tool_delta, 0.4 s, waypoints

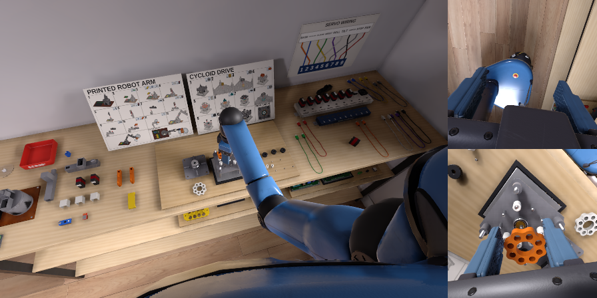R 21 761 467, 0 100 0, -43 0 -90, 54. L -548 745 -141, -1 100 0, -18 0 98, 94. Base. Head -15 57. Camera 1758, 0 84 55, 100 0 0

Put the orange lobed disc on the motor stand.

R503496500500500500496 L500500500 B500500500
